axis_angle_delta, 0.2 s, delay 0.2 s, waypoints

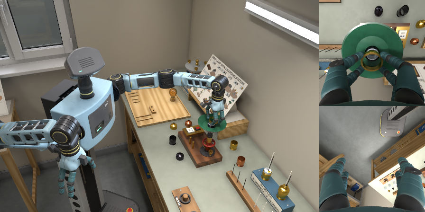R 271 -390 423, 0 0 -100, 0 100 0, 112, tips 19 -66 131, 19 66 131, -19 66 131, -19 -66 131. L 614 285 277, 0 0 -100, -65 76 0, 34, tips 19 25 131, 19 -25 131, -19 -25 130, -19 24 130. Base. Camera 754 -841 1175, -30 75 -59, 93 37 0

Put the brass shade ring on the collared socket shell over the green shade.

right position: 0.0 0.0 0.0; rotation: -0.44 -0.90 -0.02 0.1
left position: -0.1 0.1 0.0; rotation: -0.14 0.24 -0.96 0.8; gripper: 1.8; thumb: 0.0 -0.7 -0.2; index: 0.0 1.2 -0.3; middle: 0.0 1.2 -0.3; ring: 0.0 -1.1 -0.3
base: 0.0 0.0 0.0
